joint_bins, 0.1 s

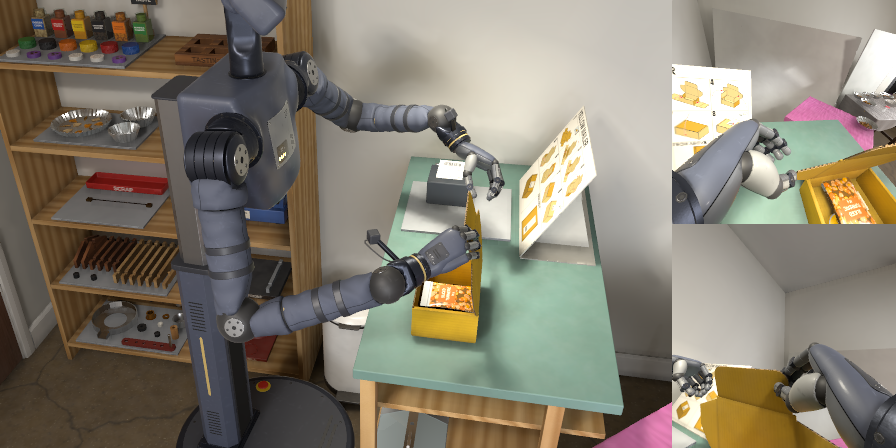R joints 6 16 -10 108 93 -32 -33, 538 -62 1102, 36 85 -37, 65 6 76, 0, tips 18 44 122, 19 58 126, 4 51 125, -12 48 121, -27 50 109. L joints 16 50 -17 112 60 -51 52, 545 213 1056, 11 -70 -71, -99 -16 0, 23, tips 15 -28 124, 21 -66 125, 4 -66 125, -12 -67 122, -27 -69 109. Torso joints 811. Base. Camera 648 -1350 1951, -25 81 -54, 96 28 -2

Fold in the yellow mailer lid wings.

125 122 132 121 151 119 91 0 127 127 129 128 127 128 128 128 128 128 128 128 128 128 128 128 128 128 128 128 128 128 62 128 128 128 128 128 128 128 128 128 128 128 128 128 128 128 128 128 128 128
